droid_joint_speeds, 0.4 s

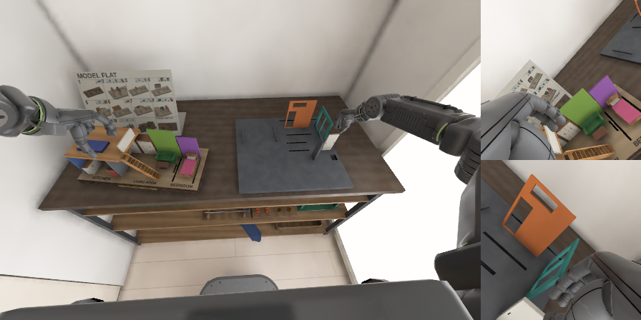R joints 88 53 -111 58 98 -33 5, 650 -441 146, 0 0 -100, 100 1 0, 14, tips 13 26 105, 20 53 106, 5 53 105, -9 33 56, -18 33 50. L joints 108 86 -94 129 79 -69 35, 441 311 329, 0 0 -100, -99 17 0, 60, tips 13 -3 105, 20 -75 105, 5 -75 105, -8 -33 56, -18 -33 50. Torso joints 757. Base. Camera 129 -4 640, 61 -3 -79, -6 -100 0

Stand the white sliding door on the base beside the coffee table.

[-0.22, -0.09, 0.07, -0.17, 0.08, 0.13, -0.12, 0.83, 0.000, 0.000, 0.000, 0.000, 0.000, 0.000, 0.000, 0.000, 0.000, 0.000, 0.000, 0.000, 0.000, 0.000, 0.000, 0.00, 0.00, 0.00, 0.00, 0.00, 0.00, 0.00, 0.26, 0.000, 0.000, 0.000, 0.000, 0.000, 0.000, 0.000, 0.000, 0.000, 0.000, 0.000, 0.000, 0.000, 0.000, 0.000, 0.000, 0.000, 0.000, 0.000]
